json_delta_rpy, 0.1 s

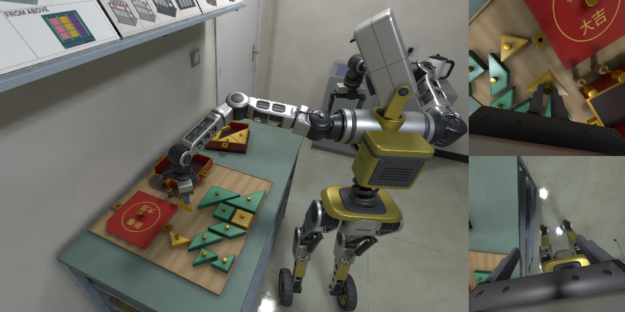R 274 52 1153, 0 0 -100, 0 -100 0, 110. L -113 687 960, 0 1 -100, 93 37 0, 14. Base. Camera -727 479 1664, 78 4 -62, 6 -100 2

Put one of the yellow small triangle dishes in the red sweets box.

{"left": {"position": {"x": 23.6, "y": -6.4, "z": 0.2}, "rotation": {"roll": 0.1, "pitch": 0.2, "yaw": 2.2}, "grip": 0.00}}
